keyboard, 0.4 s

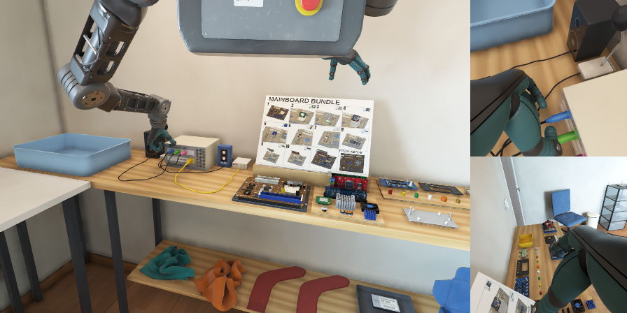R 374 23 981, 43 80 42, 74 -5 -67, 96, tips 15 -12 123, 21 106 124, 4 106 125, -13 107 122. L -282 347 1189, 51 82 26, 86 -45 -24, 19, tips 16 -23 106, 17 -71 108, 6 -43 73, -10 -40 65. Camera 1257, 1 30 95, 100 -2 0

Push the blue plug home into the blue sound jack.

L> d20 r24 s72 i10 q1 j9
